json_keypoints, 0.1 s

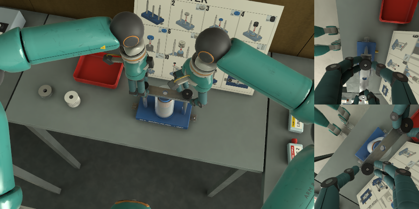R 487 -103 167, 1 12 -99, 77 63 8, 34, tips 0 -26 145, 12 25 147, -12 25 147. L 501 23 166, -1 -11 -99, 100 -6 0, 20, tips 0 18 145, 12 -18 146, -12 -19 146. Base. Camera 116 -65 905, 40 5 -91, 13 -99 0
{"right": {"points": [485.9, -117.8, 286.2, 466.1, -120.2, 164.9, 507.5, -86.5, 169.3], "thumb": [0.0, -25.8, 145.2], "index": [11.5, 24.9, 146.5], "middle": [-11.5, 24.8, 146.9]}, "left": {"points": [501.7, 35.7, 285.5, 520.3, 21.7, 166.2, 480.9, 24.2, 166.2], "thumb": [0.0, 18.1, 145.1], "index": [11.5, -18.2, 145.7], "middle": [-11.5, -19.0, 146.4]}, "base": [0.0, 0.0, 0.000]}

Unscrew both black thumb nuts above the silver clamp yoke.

{"right": {"points": [484.5, -116.7, 286.3, 459.3, -107.9, 166.3, 511.7, -97.4, 168.0], "thumb": [0.0, -25.4, 145.2], "index": [11.5, 25.0, 146.5], "middle": [-11.5, 24.9, 146.8]}, "left": {"points": [501.3, 38.4, 286.3, 511.6, 30.0, 166.4, 489.0, 19.8, 167.7], "thumb": [0.0, -3.7, 135.2], "index": [11.5, -2.9, 140.7], "middle": [-11.5, -2.9, 139.5]}, "base": [0.1, 0.0, 0.000]}
